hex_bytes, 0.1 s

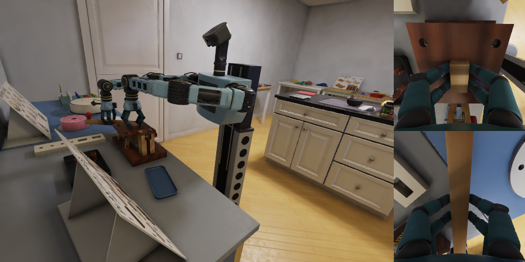R -510 425 1086, 0 100 0, -4 0 100, 23, tips 19 -19 130, 19 20 131, -19 20 130, -19 -20 130. L -309 367 922, 0 100 -1, 78 1 62, 25, tips 19 21 130, 19 -21 130, -19 -21 130, -19 21 130. Base. Camera 494, 3 38 92, 100 -7 0

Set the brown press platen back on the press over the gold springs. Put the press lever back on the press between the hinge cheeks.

800800800800800800EBE800800800800800800800800800800800800800801833800800800E71800800800800800800800800800800800800800800800
